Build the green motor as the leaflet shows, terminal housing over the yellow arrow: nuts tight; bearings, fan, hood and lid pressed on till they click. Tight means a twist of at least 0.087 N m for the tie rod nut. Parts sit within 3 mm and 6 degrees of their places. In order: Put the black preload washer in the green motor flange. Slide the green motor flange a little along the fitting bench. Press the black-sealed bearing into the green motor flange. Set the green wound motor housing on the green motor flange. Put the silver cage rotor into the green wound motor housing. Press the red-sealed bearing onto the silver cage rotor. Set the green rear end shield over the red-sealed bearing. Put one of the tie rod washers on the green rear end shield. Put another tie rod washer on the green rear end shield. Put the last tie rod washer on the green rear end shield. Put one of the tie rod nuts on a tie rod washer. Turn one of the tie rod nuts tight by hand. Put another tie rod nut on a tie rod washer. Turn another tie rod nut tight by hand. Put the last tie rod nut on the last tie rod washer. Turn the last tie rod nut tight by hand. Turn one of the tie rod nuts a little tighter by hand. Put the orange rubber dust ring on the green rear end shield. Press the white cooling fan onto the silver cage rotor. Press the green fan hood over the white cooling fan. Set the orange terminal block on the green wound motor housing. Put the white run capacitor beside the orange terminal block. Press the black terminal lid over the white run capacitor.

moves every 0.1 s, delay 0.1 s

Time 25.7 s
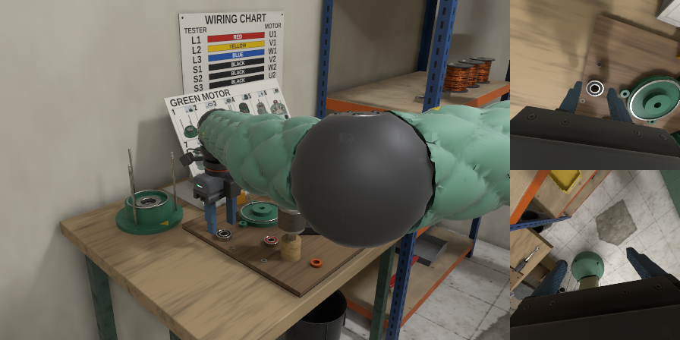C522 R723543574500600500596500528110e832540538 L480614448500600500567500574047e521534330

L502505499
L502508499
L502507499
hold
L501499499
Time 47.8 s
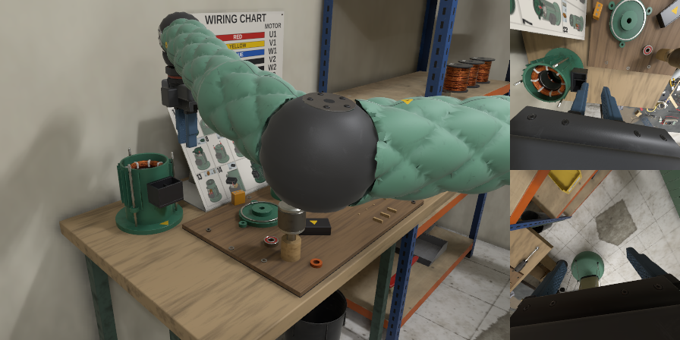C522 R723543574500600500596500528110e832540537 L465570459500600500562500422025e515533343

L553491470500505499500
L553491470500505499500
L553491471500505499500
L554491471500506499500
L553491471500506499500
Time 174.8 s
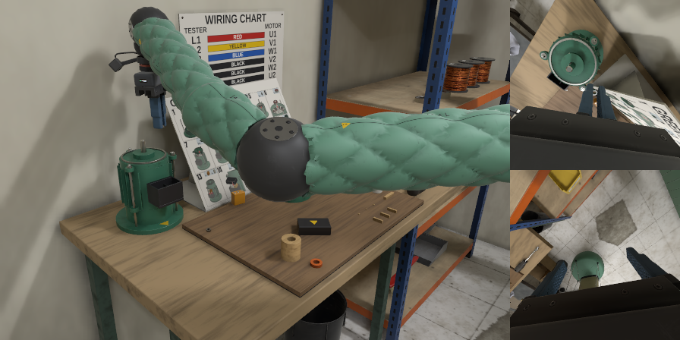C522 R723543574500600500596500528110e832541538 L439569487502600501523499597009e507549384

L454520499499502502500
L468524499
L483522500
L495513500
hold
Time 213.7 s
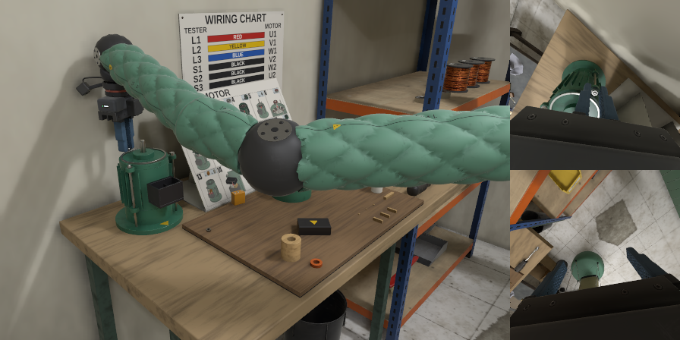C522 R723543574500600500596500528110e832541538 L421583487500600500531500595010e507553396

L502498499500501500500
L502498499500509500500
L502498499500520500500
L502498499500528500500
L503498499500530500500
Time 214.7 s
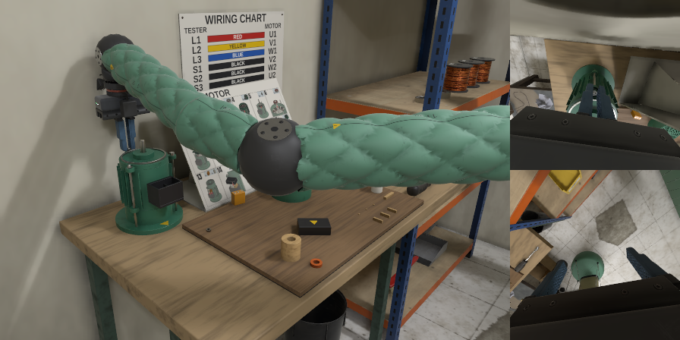C522 R723543574500600500596500528110e832541538 L422583487500600501583500556009e507553396

L503497498499529500500
L502497498500520500500e500497509
L502497498
hold
hold
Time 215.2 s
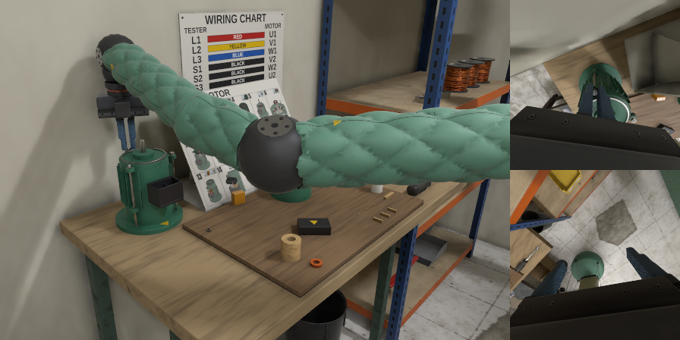C522 R723543574500600500596500528110e832541537 L423583487500600501598499521009e507552395

L502498499500500500500
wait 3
L502498499500500500514
L502498499500500500507
hold
hold
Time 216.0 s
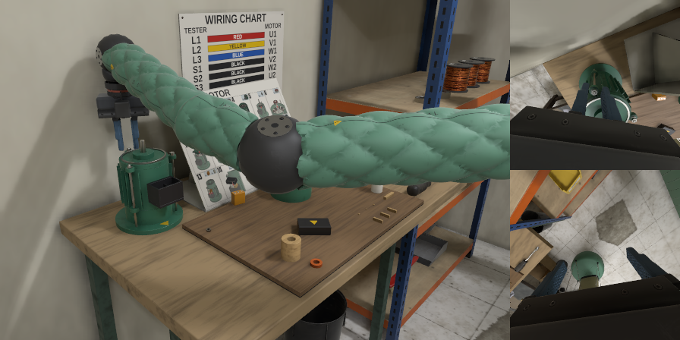C522 R723543574500600500596500528110e832541538 L423583487500600501598499521017e507552395

hold
L501498499499488500500
L500497498499468500500
L499497497499454500500
L499498497500449500500
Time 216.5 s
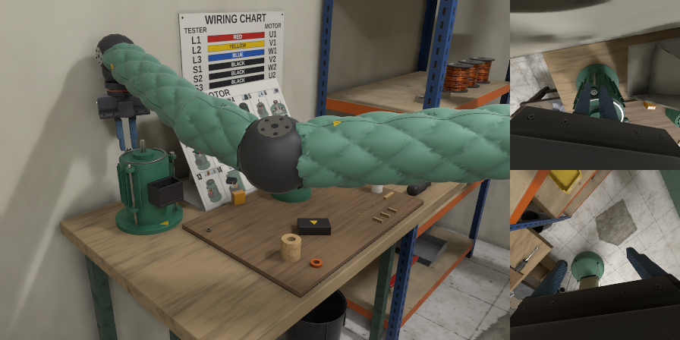C522 R723543574500600500596500528110e832541538 L422583487500600500588500547016e507552396

L500498497500450500500
L500498496500450501500
L501498497500462500500e501501508
L501498498500480500484
hold
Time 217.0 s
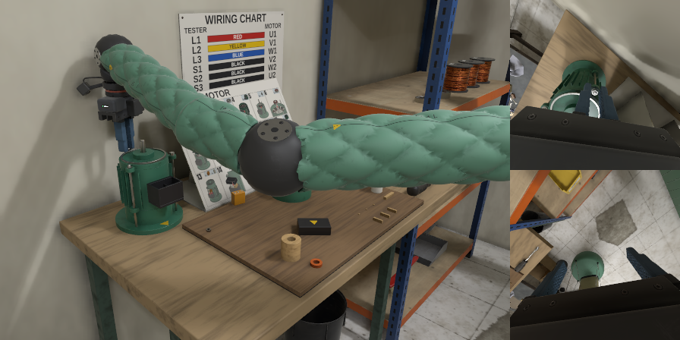C522 R723543574500600500596500528110e832541538 L422583486500600500530500595016e507553396

hold
hold
hold
L502498499500507500500
L502498499500519500500
L502498499500527500500
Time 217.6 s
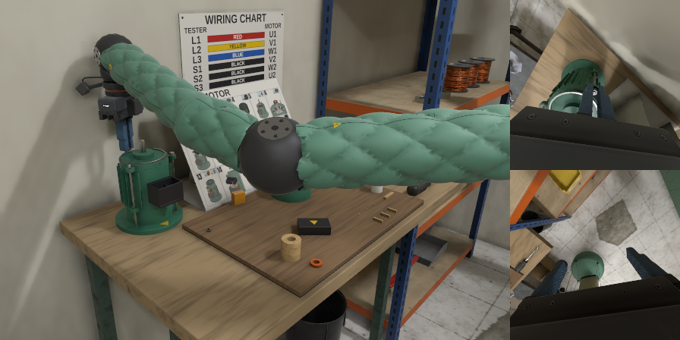C522 R723543574500600500596500528110e832541538 L422583486500600500531500595009e507553396

L502498499500529500500
L502498499500530500500
L502498499500530500500
L502498499500530500500
L503498499500529500500
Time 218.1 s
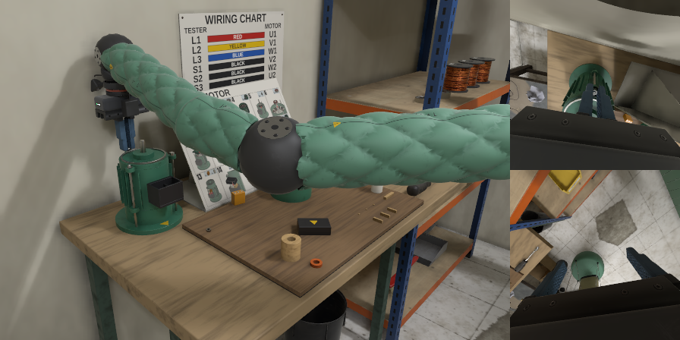C522 R723543574500600500596500528110e832541537 L422583487500600500573500568009e507553396

L503498499500530501500
L503498499500530500500
L502498498500522500500
L502498498500511500500
hold
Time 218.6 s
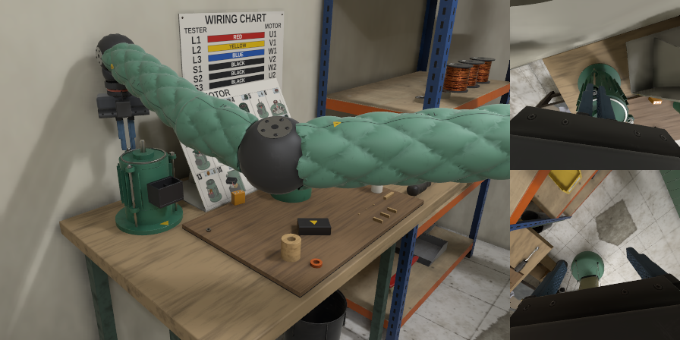C522 R723543574500600500596500528110e832541538 L423583487500600500597500526009e507552396

hold
L501498498499500500514
L501498498499500500507
hold
L502498499
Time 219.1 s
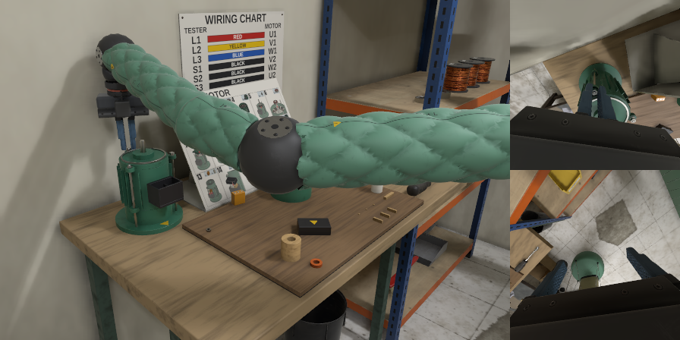C522 R723543574500600500596500528110e832541538 L422583487500600500597500523016e507552396

L502498500500495500500
L501498499500478500500
L500498498500461501500e500500509
L500498497500451501500
L500497497500450500500
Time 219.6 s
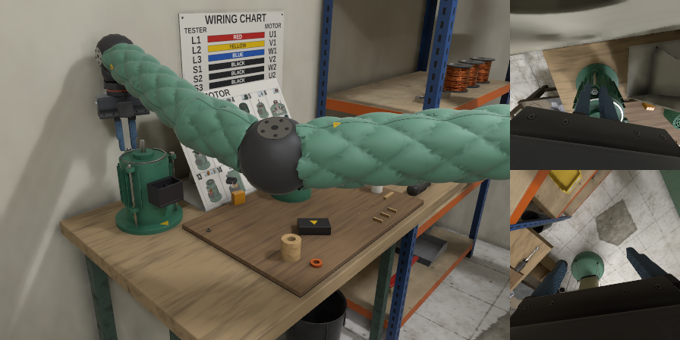C522 R723543574500600500596500528110e832541538 L422583487500600500587500549016e507552396

L500497498501449500500
L500498498500454500500
L501498498500472500500
L502498499500490500484
hold
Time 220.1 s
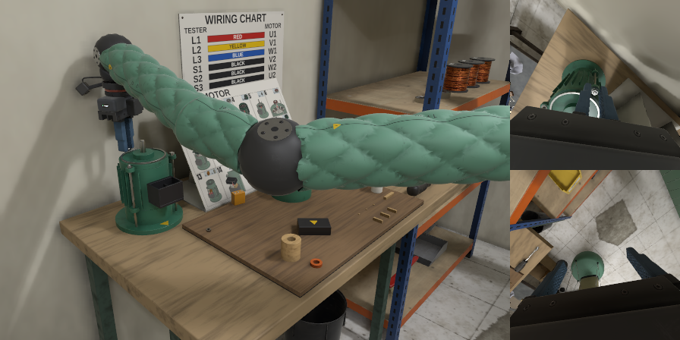C522 R723543574500600500596500528110e832541538 L422583486500600500528500596016e507553396

hold
L501498498
L501498498500501500500
L501498499500507500500
L502498499500514500500
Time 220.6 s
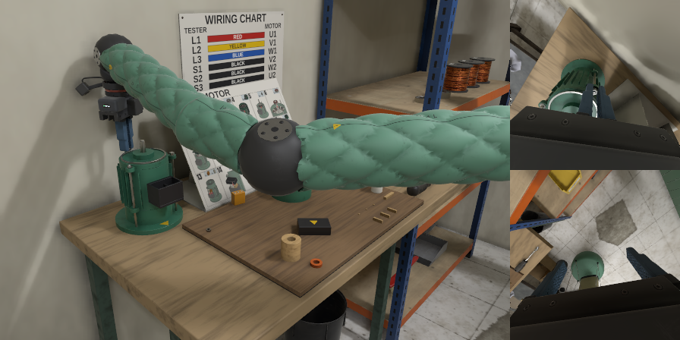C522 R723543574500600500596500528110e832541538 L422583486500600500527500596009e507553396

L502498499500517501500
L502498499500517501500
L502498499500517500500
L502498499500518500500
L502498499500518500500
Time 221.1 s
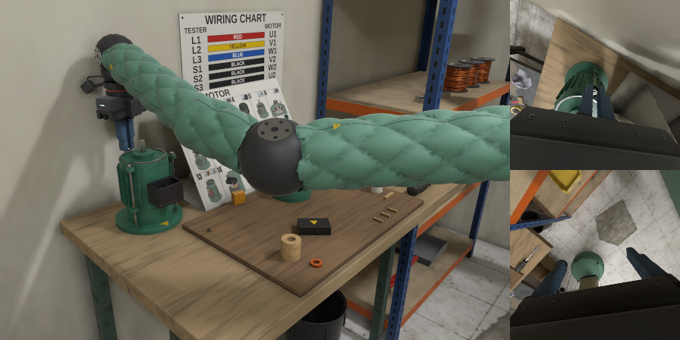C522 R723543574500600500596500528110e832541538 L422583487500600500552500586009e507553396

L502498499500515500500
L502498498500510500500
hold
L501498498
hold
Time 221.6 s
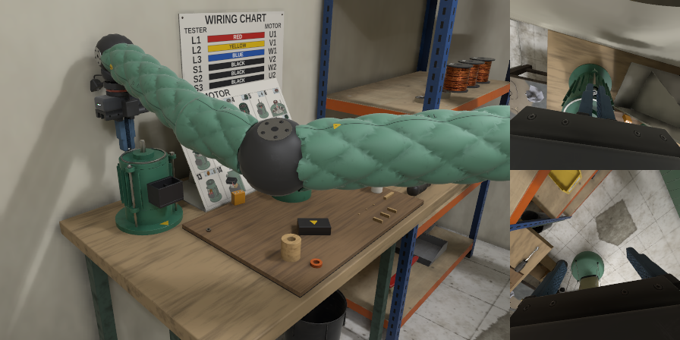C522 R723543574500600500596500528110e832541538 L422583487500600501569500573009e507553396

L501498498499501500500
L502498498500506500500
L502498499500512500500
L502498498500515500500
L502498499499515500500
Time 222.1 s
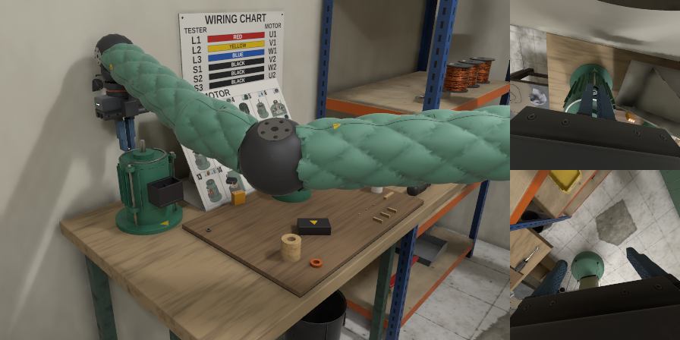C522 R723543574500600500596500528110e832541538 L422583487500600501575499567009e507553396

L502498499500516500500e500498510
L502498499500515501500
hold
hold
L501498498500501500514
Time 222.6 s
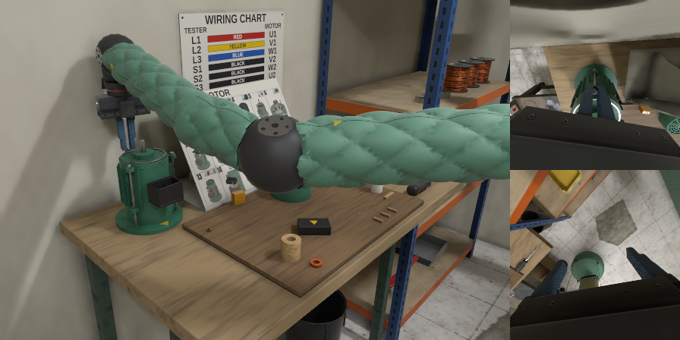C522 R723543574500600500596500528110e832541538 L422583487500600500588500548009e507552395

L501498498500501500508
hold
hold
hold
hold
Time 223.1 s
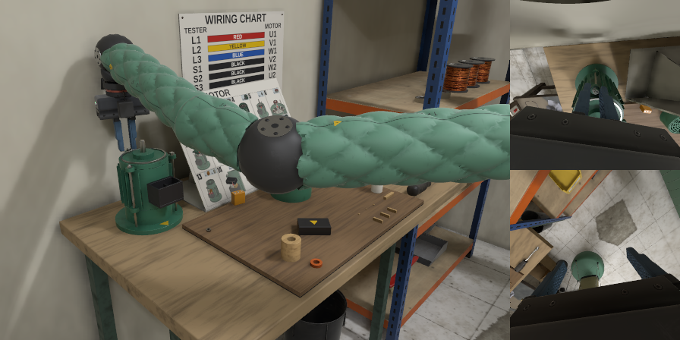C522 R723543574500600500596500528110e832541538 L422583486500600500588500547017e507552395

hold
hold
L502498500
hold
L502498500
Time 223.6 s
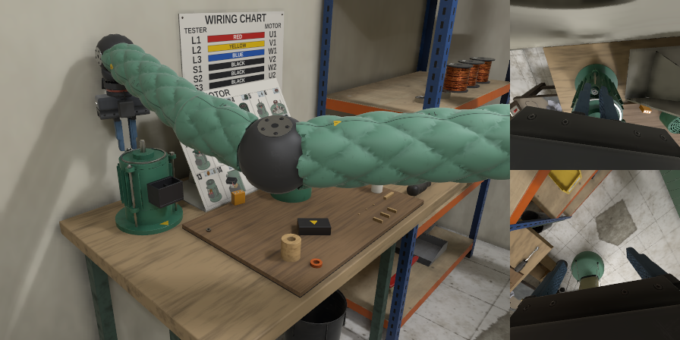C522 R723543574500600500596500528110e832541538 L422583487500600500588500547017e507552395

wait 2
L502496499
L502488499
L505478497
L513467491500499500500
L523462484500498500500
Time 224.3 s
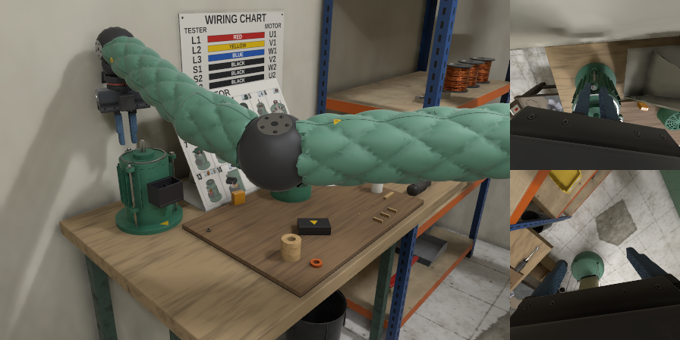C522 R723543574500600500596500528110e832541538 L423578487500600500588500547017e507551396

L531465478500497500500
L537472475500496500506
L542485472500495499500
L544500471500496499500
L542515471500496499500
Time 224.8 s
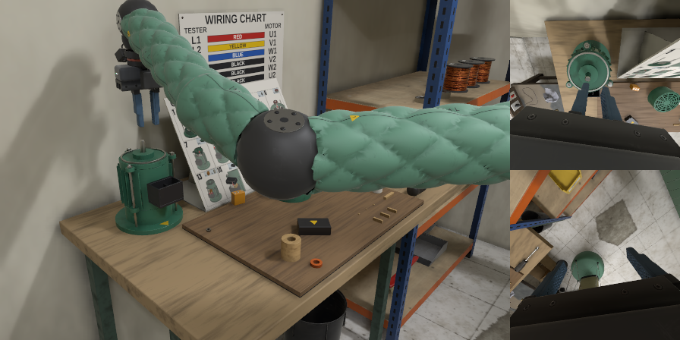C522 R723543574500600500596500528110e832541538 L441565475499600500585500553023e507545375

L539526473500496499500
L537533475500496499500
L535536477500497499500
L533540479500497499500
L530543480500497499500e508488479
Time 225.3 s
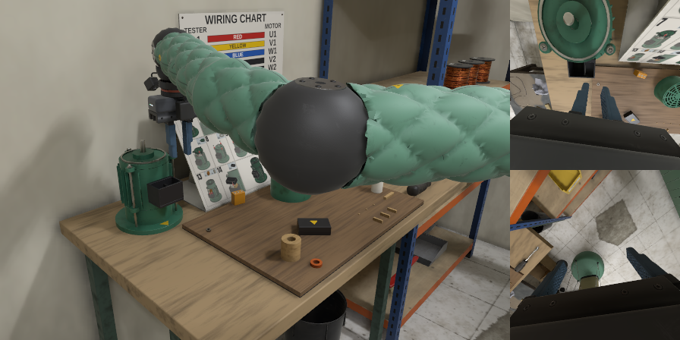C522 R723543574500600500596500528110e832541538 L459580463499600500582501558023e513530350

L525545483
L522547486501498500500
L519547487
L518543488500498500500
L513535491
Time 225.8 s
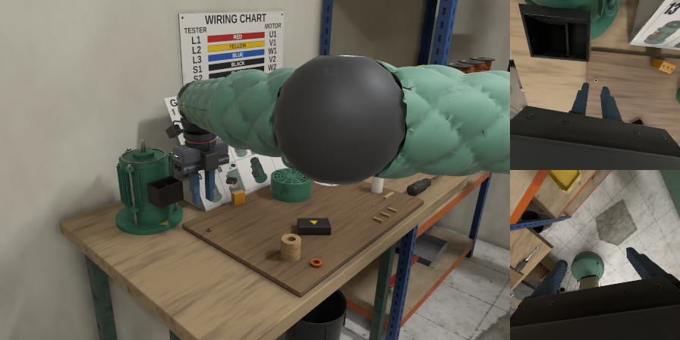C522 R723543574500600500596500528110e832541538 L470605455499600500579500561023e517524340

L507525495
L503512498
hold
L501498499
hold
hold
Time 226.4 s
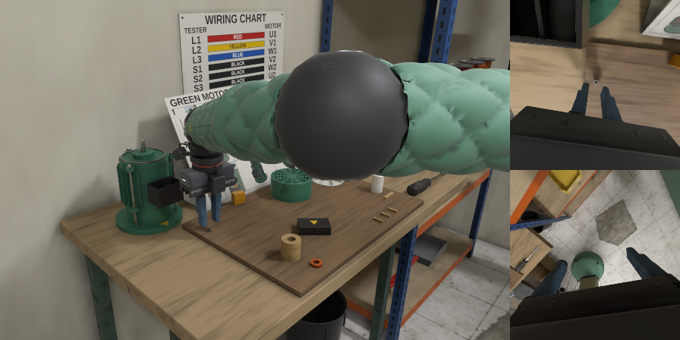C522 R723543574500600500596500528110e832541538 L473614453500600500579500562023e517523340

L501498500
hold
L500498500
hold
hold
hold
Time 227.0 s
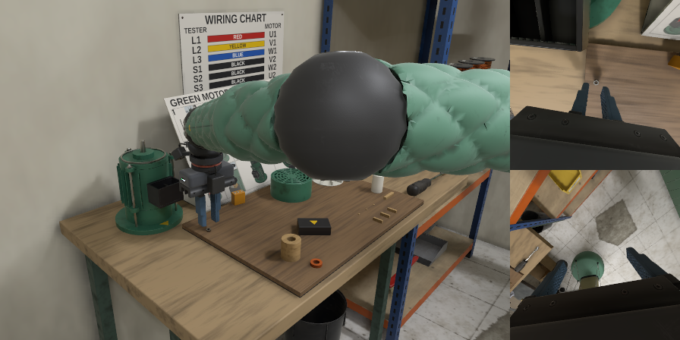C522 R723543574500600500596500528110e832541538 L473614454500600500579500562023e517523340

L501505499
L501511499501500500500
L501514500
L501511499
L501507499
L501501499500500500500
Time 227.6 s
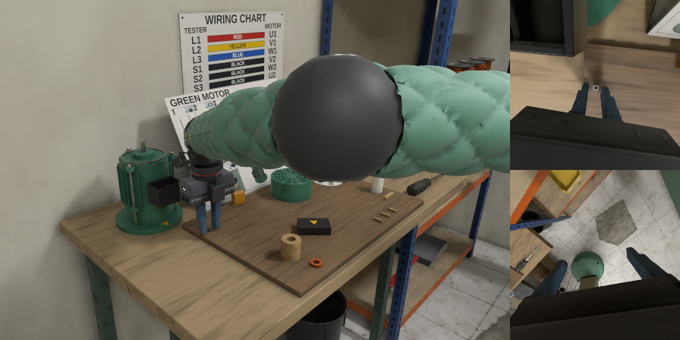C522 R723543574500600500596500528110e832541538 L473620454500600500579500562023e517524341

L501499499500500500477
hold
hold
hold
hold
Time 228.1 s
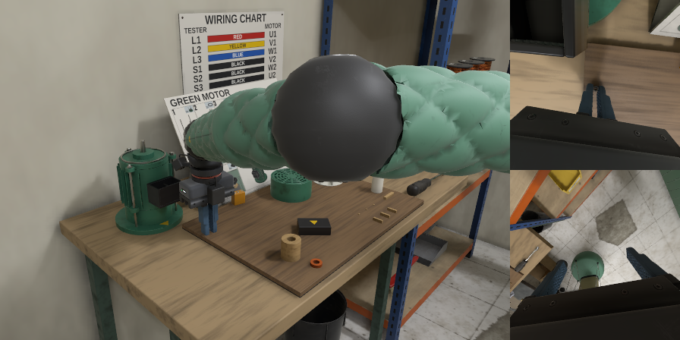C522 R723543574500600500596500528110e832541538 L472620453500600500579500562009e517524341

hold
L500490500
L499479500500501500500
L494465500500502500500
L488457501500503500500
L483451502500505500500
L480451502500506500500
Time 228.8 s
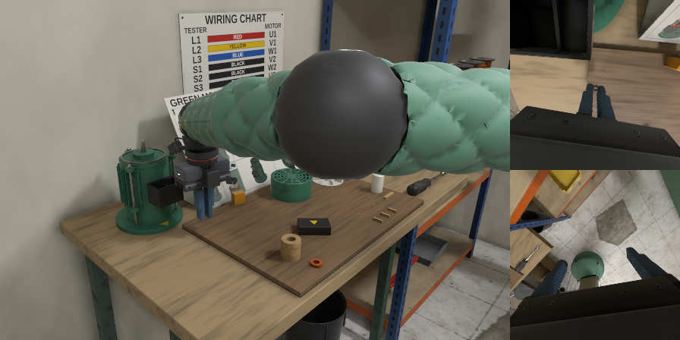C522 R723543574500600500596500528110e832541538 L470608454500600500580500560009e517523340

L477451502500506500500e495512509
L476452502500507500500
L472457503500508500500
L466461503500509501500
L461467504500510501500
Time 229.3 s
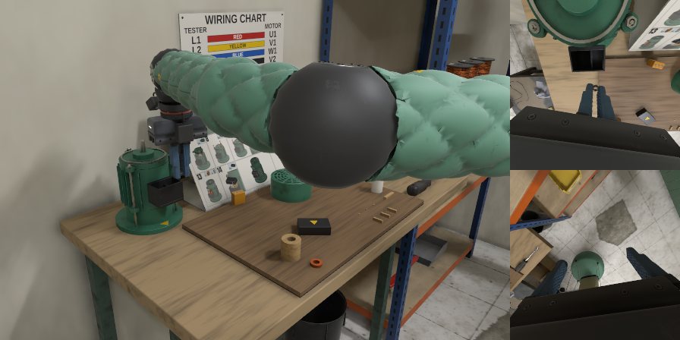C522 R723543574500600500596500528110e832541538 L457585455501600501587499549009e516526343

L457473504500512501500
L455487504499513501500
L456500504499512501500
L470512503500508501500
L486515501500504501500
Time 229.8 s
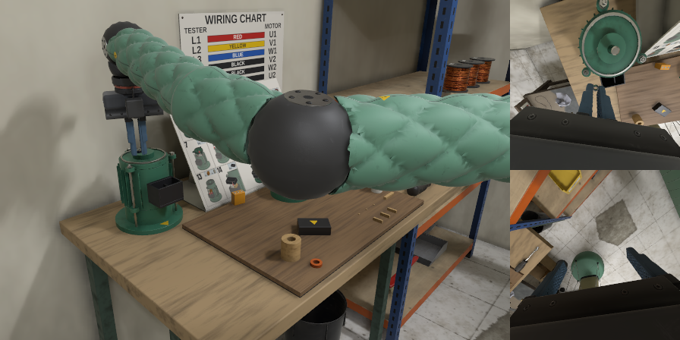C522 R723543574500600500596500528110e832541538 L435576458501600500595499531009e511536357

L496509499
hold
hold
hold
hold
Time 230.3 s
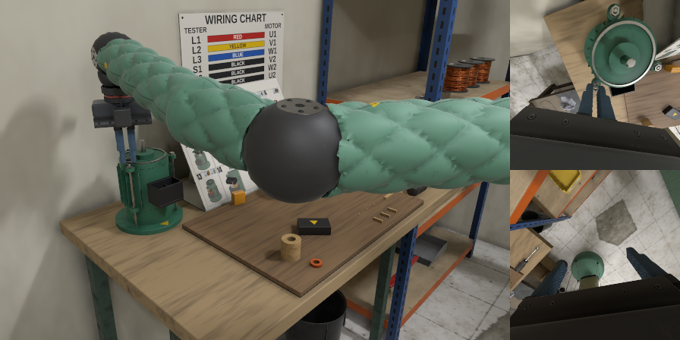C522 R724543574500600500596500528110e832541538 L431580458500600500596500527009e510538360

hold
hold
L502498499
L502498498
L503498498
hold
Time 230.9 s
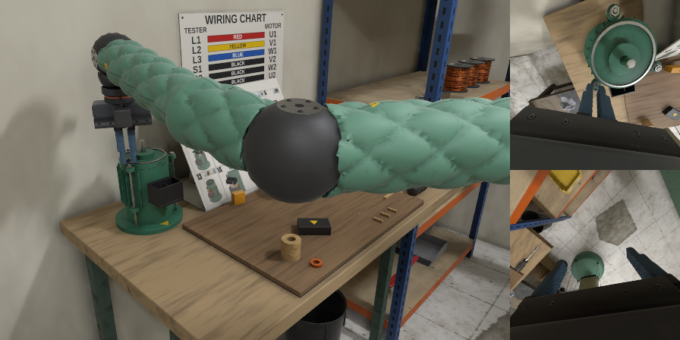C522 R723543574500600500596500528110e832541538 L431580458500600500596500527009e510538360

hold
hold
L502499499
L502500498
hold
hold
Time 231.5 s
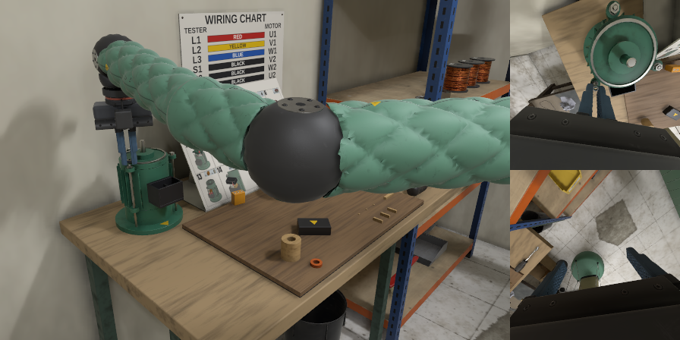C522 R723543574500600500596500528110e832541538 L431581458500600500596500527009e510538359

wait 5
L501500499
L501502500
L501503500
L501503499
hold
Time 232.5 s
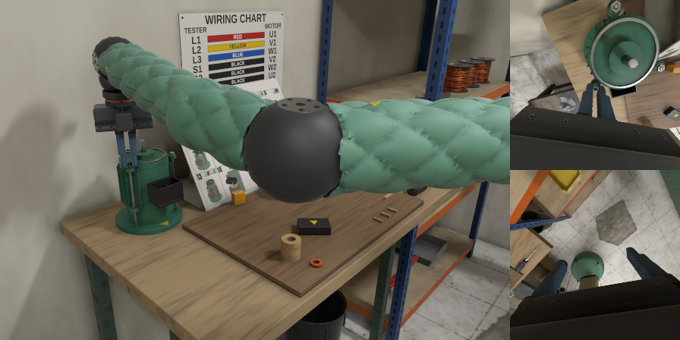C522 R723543574500600500596500528110e832541538 L431582458500600500596500527009e510538359

hold
L500499499500522500500
L498499499500543500500
L497499499500553500500
L497499499500554501500
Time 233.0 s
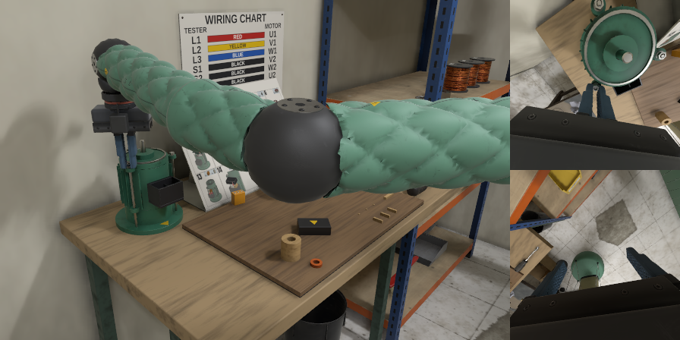C522 R723543574500600500596500528110e832541538 L430583458501600500600499499009e510538359

L498498500500554501500
L498498500500547500514
L500498500501512500507
L502498500501471501500
L504497499500449501500
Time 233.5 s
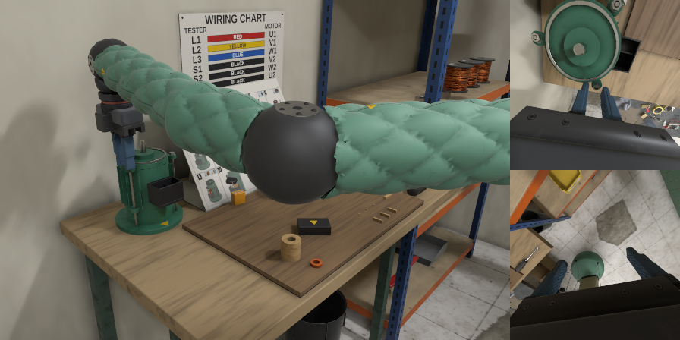C522 R723543574500600500596500528110e832541538 L429583458501600500574499432023e510539361

L505497499500445501500
L504498499500443500500
L503498499500445500491
L502498499500474500500
L500498499500518500500
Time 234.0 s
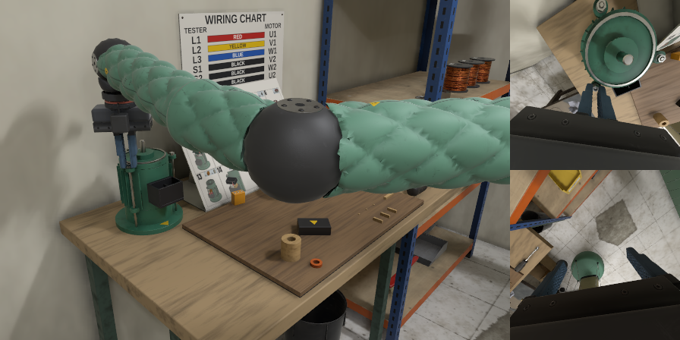C522 R723543574500600500596500528110e832541538 L431583458500600500598500521010e510538359

L499498499500548500500
L498498499500557500500
L498498500500558500500
L498498500501557500500
L499498500501537501506
